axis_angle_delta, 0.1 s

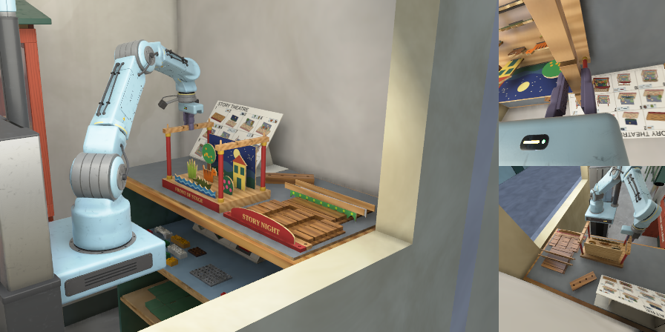R 576 353 223, 1 0 -100, 3 100 0, 19. Camera -467 -1150 603, 64 71 -28, 75 -67 1

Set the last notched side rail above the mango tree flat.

position: 0.0 0.0 0.0; gripper: 2.9
